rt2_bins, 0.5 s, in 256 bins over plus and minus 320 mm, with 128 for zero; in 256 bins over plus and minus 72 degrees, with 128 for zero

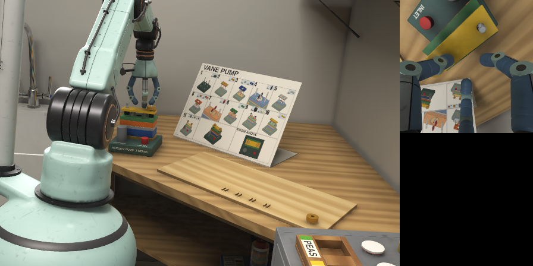R 501 340 152, 0 0 -100, 67 74 0, 42, tips 0 -28 146, 26 15 146, -25 15 146. Base. Camera -626 -762 558, 76 57 -31, 62 -78 7

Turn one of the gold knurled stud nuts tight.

0 138 112 128 128 128 128 176 128 127 128 128 128 128 128 128 128 128 128 128
